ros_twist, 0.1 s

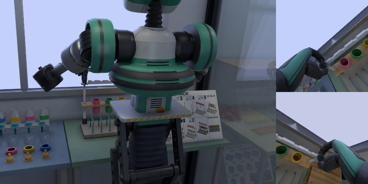R 571 -125 291, 0 -1 -100, 99 -11 0, 26, tips 11 26 124, 24 65 125, 7 70 125, -10 43 56, -22 42 51. L 569 174 289, -1 -1 -100, -99 11 1, 27, tips 19 -27 124, 23 -69 125, 6 -69 125, -10 -43 56, -22 -42 51. Base. Camera -945 391 724, 89 -33 -31, -32 -94 6

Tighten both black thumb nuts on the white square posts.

right_twist: {linear: {x: 0.002, y: -0.001, z: -0.004}, angular: {x: -0.04, y: -0.03, z: 1.64}}
right_gripper: {position: 0.037}
right_thumb: {thumb_x: 0.019, thumb_y: 0.002, thumb_z: 0.000}
right_index: {index_x: -0.001, index_y: 0.011, index_z: 0.000}
right_middle: {middle_x: 0.000, middle_y: -0.019, middle_z: 0.000}
right_ring: {ring_x: 0.000, ring_y: 0.010, ring_z: 0.000}
right_little: {little_x: 0.000, little_y: 0.010, little_z: -0.010}
left_twist: {linear: {x: 0.007, y: 0.004, z: 0.004}, angular: {x: -0.02, y: -0.02, z: 1.67}}
left_gripper: {position: 0.035}
left_thumb: {thumb_x: -0.010, thumb_y: -0.001, thumb_z: 0.000}
left_index: {index_x: 0.000, index_y: 0.015, index_z: 0.000}
left_middle: {middle_x: 0.000, middle_y: 0.000, middle_z: 0.000}
left_ring: {ring_x: 0.000, ring_y: -0.010, ring_z: 0.000}
left_little: {little_x: 0.000, little_y: -0.010, little_z: -0.010}
cmd_vel: {linear: {x: 0.000, y: 0.000}, angular: {z: 0.00}}
